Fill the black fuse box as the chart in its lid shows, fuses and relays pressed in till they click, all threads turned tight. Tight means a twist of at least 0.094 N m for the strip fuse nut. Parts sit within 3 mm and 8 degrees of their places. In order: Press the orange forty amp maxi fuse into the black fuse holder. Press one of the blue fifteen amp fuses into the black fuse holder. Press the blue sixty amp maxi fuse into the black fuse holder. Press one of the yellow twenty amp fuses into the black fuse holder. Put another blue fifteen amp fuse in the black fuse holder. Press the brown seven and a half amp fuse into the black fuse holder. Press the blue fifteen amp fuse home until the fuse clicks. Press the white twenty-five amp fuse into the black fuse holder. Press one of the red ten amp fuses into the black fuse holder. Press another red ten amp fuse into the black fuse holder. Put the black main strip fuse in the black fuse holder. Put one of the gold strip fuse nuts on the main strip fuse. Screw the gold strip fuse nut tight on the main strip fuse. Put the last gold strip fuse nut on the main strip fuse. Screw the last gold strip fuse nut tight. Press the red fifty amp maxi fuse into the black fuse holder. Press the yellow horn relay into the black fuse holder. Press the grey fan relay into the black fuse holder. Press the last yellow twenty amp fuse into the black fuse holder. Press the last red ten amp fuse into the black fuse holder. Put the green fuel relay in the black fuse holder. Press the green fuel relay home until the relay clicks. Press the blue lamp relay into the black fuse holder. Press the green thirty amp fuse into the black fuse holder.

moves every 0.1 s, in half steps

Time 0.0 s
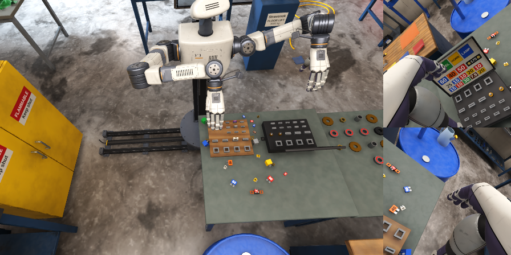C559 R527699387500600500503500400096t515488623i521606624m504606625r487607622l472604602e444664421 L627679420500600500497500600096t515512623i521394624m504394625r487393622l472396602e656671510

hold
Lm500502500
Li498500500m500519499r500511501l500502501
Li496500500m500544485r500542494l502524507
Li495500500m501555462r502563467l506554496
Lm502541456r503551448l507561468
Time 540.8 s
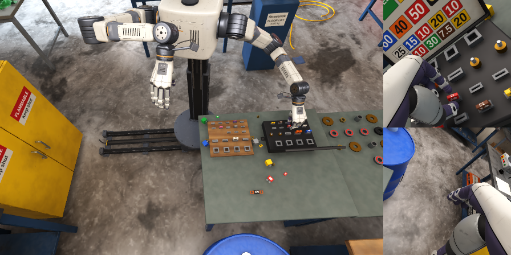C559 R478659389500600500477500403096t515488623i521606624m504606625r487607622l472604602e406623444 L639765411500600495494505600006t516469624i516437625m507457570r490459563l478460557e616706515

L500476500502472501500r500500502
L500488500503452503500t499497500i500505500m499499503r500501502l501501502
L500494500500440503500e447560495
L498494499500436503500t499497500i500505500
L498494499503436503500t500497501i500503500
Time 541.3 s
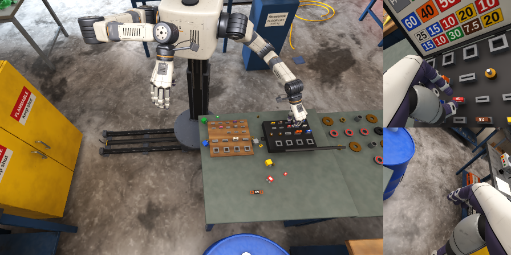C559 R478659389500600500477500403096t515488623i521606624m504606625r487607622l472604602e406623444 L639761411500600495453504588001t515466624i516442626m506457574r490460566l479461559e606717514

L500494497504434501500t500497501
L501496498504434501500t501500500i500502500
L501496498502434501500t500498500i500501500
L498496499502434501500
L498496499504434501500
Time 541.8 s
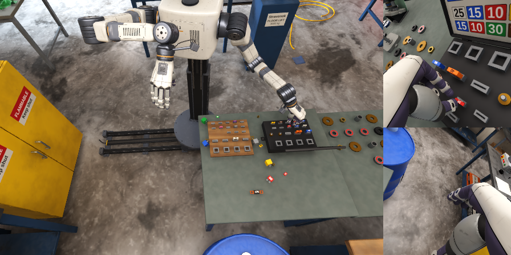C559 R478659389500600500477500403096t515488623i521606624m504606625r487607622l472604602e406623444 L639759411500600497411501545000t515463625i516444626m506456574r490460566l479461559e593730501

L500496500504436501500
L500498497504440501500
L500504497503454500500
L500508500503470500500
L500506500503484500500
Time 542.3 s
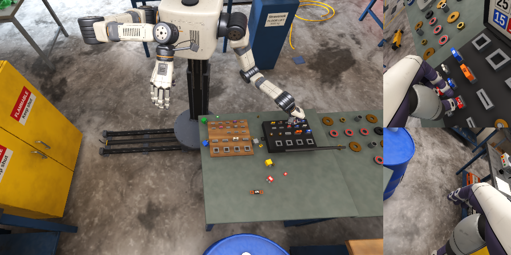C559 R478659389500600500477500403096t515488623i521606624m504606625r487607622l472604602e406623444 L639760411500600499400500500000t515462625i516444626m506456574r490460566l479461559e586735487

L500502500
L500500500500500500500
hold
hold
L496502499501500490500e501498511
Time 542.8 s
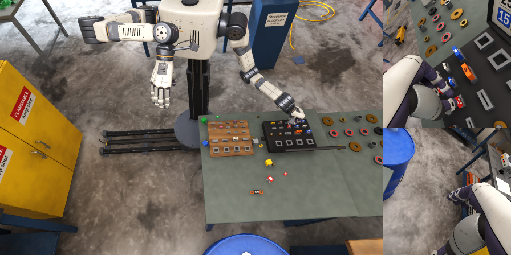C559 R478659389500600500477500403096t515488623i521606624m504606625r487607622l472604602e406623444 L639760411500600500400500497000t515462625i516444626m506456574r490460566l479461559e585735486

L490504499501500480500
L484506500500500466500
L480508502502500457500
L479510501502500460500
L486510498500500469500
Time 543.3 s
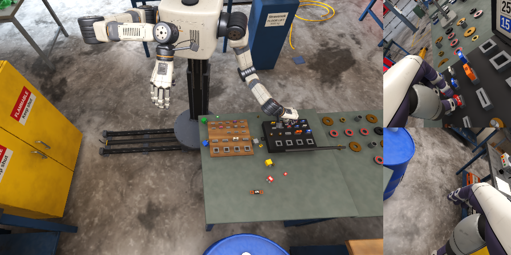C559 R477659389500600500477500403096t515488623i521606624m504606625r487607622l472604602e406623444 L636761411530596502405530497000t515462625i516444626m506456574r490460566l479461559e582736491

L496514499500500482500
L502514501501500490500
L504510501500500503500
L507504501500500513500
L507504501500500518500
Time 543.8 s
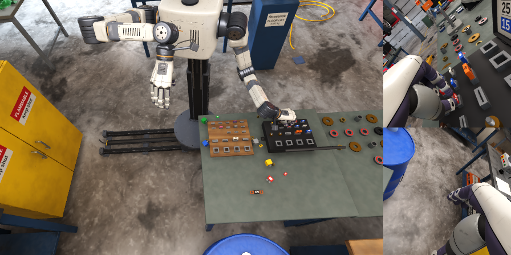C559 R477659389500600500477500403096t515488623i521606624m504606625r487607622l472604602e406623444 L636763411535594501406535497000t515462625i516443626m506456574r490460566l479461559e581736492

L507504501500500518500i500502499
L507504501500500518500e512496495
L507506501500500518500
L507506501500500518500t500500499
L507506501502500520500
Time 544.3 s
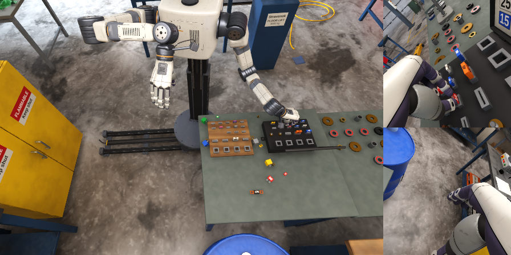C559 R477659389500600500477500403096t515488623i521606624m504606625r487607622l472604602e406623444 L637763411520598501402520497000t515463625i516443626m506456574r490460566l479461559e583735490

L506506499502500517500t500499499i500503499
L506506499502500517500
L506508499502500517500
L506508499500500518500t501494499i501507498m500500499r500500499l500499499
L506510502501500521500t501489497i502511496m500500497r500500497l501500498
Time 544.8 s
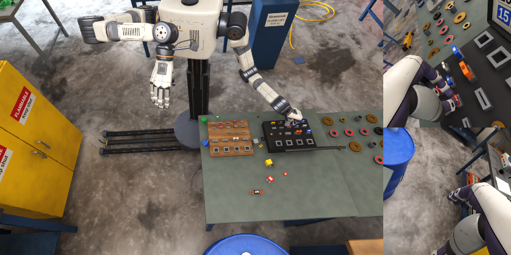C559 R477659389500600500477500403096t515488623i521606624m504606625r487607622l472604602e406623444 L639763411506600501400506497000t515461624i516445625m506456574r490460565l479461559e585735487

L506512502502500523500t502486495i503515494l501500497
L504516501502500520500t501488495i502512495m500500497r500500497l501500497
L500518500502500517500t500490497i501509497m500500497r500500497
Lt500492497i500507497m500500497r500500497l500500498
Lt501493498i501506498m500500497r500500497l500500498
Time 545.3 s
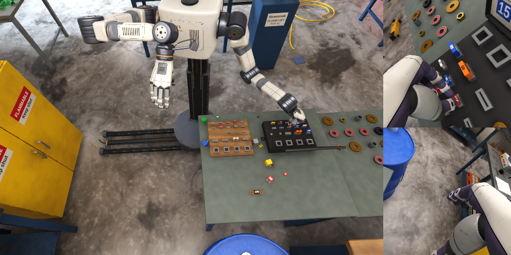C559 R477659389500600500477500403096t515488623i521606624m504606625r487607622l472604602e406623444 L640763411493600501400493497000t515462624i516446625m506456569r490460561l479461555e586734484

Lt501494498i501506498m500500497l500499498
Lm500500497r500499498l500499498
Lm500500497
L494518501502500501500t501495498i501506498r500499499l500499499
L493522502
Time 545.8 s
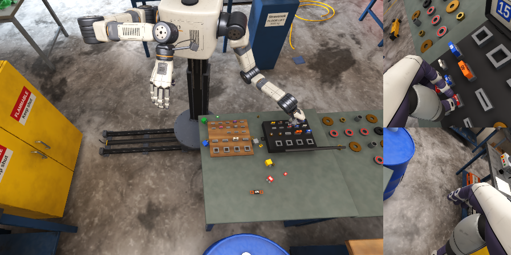C559 R477659389500600500477500403096t515488623i521606624m504606625r487607622l472604602e406623444 L640763411494600501400494497000t515462624i516446625m506456565r490459558l478460553e586734484

L493526502503502503500i501505498r500499499
L493530502505502504500t501492498i501508497m500499499
Lt502489497i502511496r499499499l500499499
Lt502486495i503515494r499499499
Lm500500499
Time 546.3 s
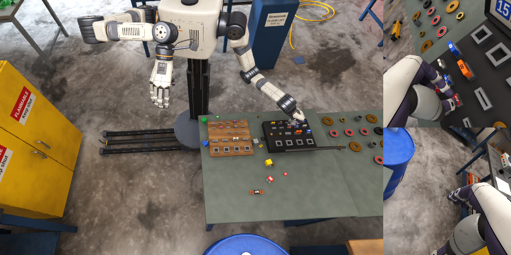C559 R477659389500600500477500403096t515488623i521606624m504606625r487607622l472604602e406623444 L640764411495600501400495497000t515462624i517446625m506455564r490458557l478458552e586734485

Lt501487495i501512495r500499499
Lt500489496i500510496
L493528502503500503500
L492532504504500501500t502490497i502509497
L489536504
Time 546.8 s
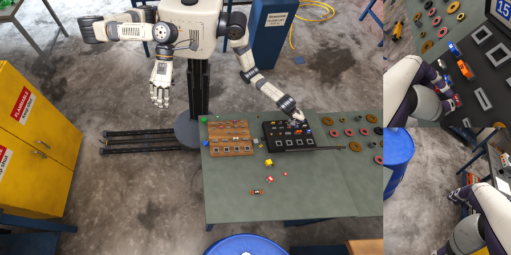C559 R477659389500600500477500403096t515488623i521606624m504606625r487607622l472604602e406623444 L640764411496600501400497497000t515462624i517447624m506455563r490457556l478458551e586734485

L489538504t502489496i502510496
L492540504
hold
Lt501487496i501511496
Lt501484494i502514494
L490536502t502482493i503516493
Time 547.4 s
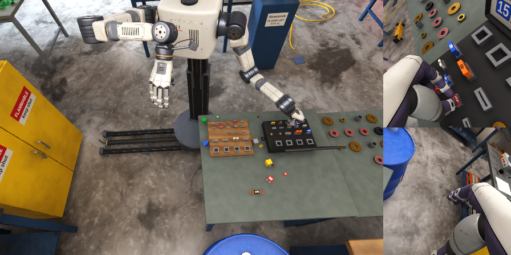C559 R477659389500600500477500403096t515488623i521606624m504606625r487607622l472604602e406623444 L640764411497600501400497497000t515462624i517446624m506455563r490457556l478458551e586734485

L493520502502500504500i503515494
L494500498497500500500t501483494
L495480493e506498502
L497462495t501486495i500515494
L498466499t500506502i498496501m500501511r500503510l501503508
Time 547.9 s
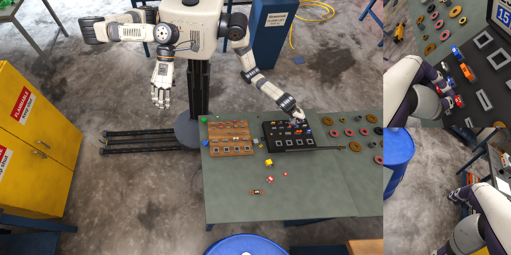C559 R478659388500600500477500403096t515488623i521606624m504606625r487607622l472604602e406623444 L639759410498600500400498497000t514457622i518448624m506455563r490457556l478458551e587734485

hold
Lr500501508
Li499499501m500500503r500500502
Li499500500
hold
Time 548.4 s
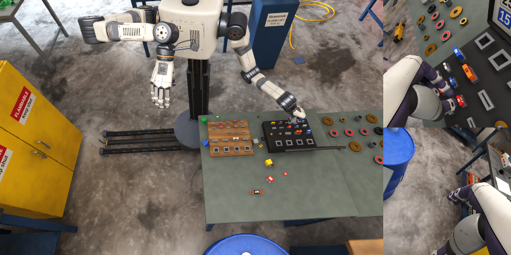C559 R478659389500600500477500403096t515488623i521606624m504606625r487607622l472604602e406623444 L639759411497600500400497497000t515462624i516444626m506456574r490460566l479461559e587734485

L488500495500504500500t501512500i499488499
L466498487500512500500t500513500i499487500
L437496476498524499500
L409496463498534499500
L389496455500540500500e482506506
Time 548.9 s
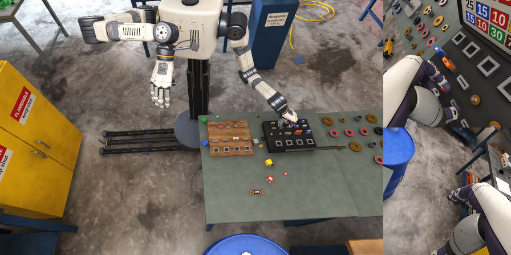C559 R478659389500600500477500403096t515488623i521606624m504606625r487607622l472604602e406623444 L624758404498600500401498517015t515475624i515432625m506456574r490460566l479461559e584735486

L383496452500542500500e484504500
L382496451499544502500e485506493
L386494447497544500500
L398494436497544500500
L411496416500548500500
